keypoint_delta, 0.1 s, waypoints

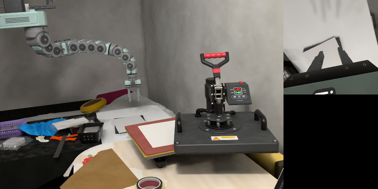R -97 531 2035, -1 100 0, 100 1 3, 50. Base. Camera 1382, -2 24 97, 100 8 0

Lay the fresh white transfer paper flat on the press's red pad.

R479540498502500485499499511 B501500500
